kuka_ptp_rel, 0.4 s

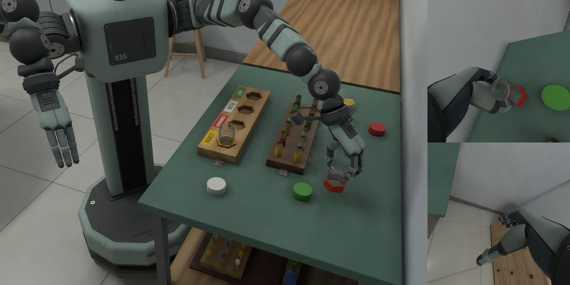R joints 152 51 46 117 62 -4 -29, 492 -264 185, 0 0 -100, 100 0 0, 81, tips 13 -10 103, 18 89 104, 3 90 105, -11 90 102. L joints 112 14 27 45 33 -23 -25, 725 286 84, 0 0 -100, -97 -22 0, 37, tips 13 -14 104, 20 -64 106, 5 -62 105, -9 -34 53. Torso joints 622. Base. Camera 1159 -308 667, -69 40 -61, 48 88 3

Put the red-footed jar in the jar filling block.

R: PTP_REL {A1 -0.12, A2 -0.08, A3 -0.02, A4 -0.15, A5 -0.08, A6 0.00, A7 -0.06}
L: PTP_REL {A1 12.64, A2 0.59, A3 7.25, A4 26.95, A5 4.96, A6 10.92, A7 5.80}
L: GRIP(22.0)
L: SET_thumb({thumb_x 0.1, thumb_y 0.1, thumb_z -0.2})
L: SET_index({index_x -0.2, index_y 2.0, index_z -0.3})
L: SET_middle({middle_x 0.8, middle_y 1.9, middle_z -0.1})
L: SET_ring({ring_x 0.0, ring_y 0.0, ring_z -2.2})
